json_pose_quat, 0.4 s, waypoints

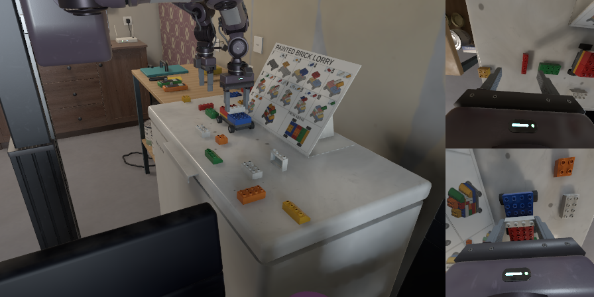R 538 -47 78, 0 0 -100, -100 1 0, 62. L 521 186 96, 0 0 -100, -2 -100 0, 76. Base. Camera 6 -997 475, 40 79 -46, 89 -45 0
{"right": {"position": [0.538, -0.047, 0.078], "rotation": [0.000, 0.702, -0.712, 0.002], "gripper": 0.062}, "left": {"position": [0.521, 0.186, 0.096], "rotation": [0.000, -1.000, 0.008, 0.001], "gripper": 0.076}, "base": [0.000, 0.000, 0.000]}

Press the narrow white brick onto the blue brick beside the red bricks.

{"right": {"position": [0.538, -0.045, 0.075], "gripper": 0.051}, "left": {"rotation": [0.001, -1.000, 0.008, 0.002]}}
